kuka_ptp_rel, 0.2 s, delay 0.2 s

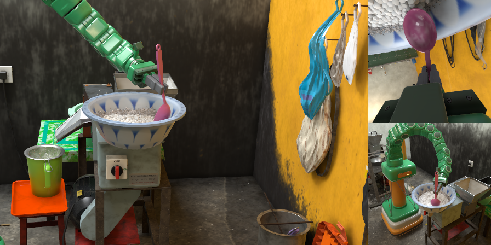R joints 1 15 -34 23 -36 17 -41, 736 13 889, 54 -78 -31, 83 56 4, 9. Camera 479 -1682 1398, 18 92 -34, 98 -18 5

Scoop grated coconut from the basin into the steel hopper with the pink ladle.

PTP_REL {A1 -2.32, A2 0.18, A3 1.99, A4 0.37, A5 -0.96, A6 -0.30, A7 0.37}
GRIP(0.0)
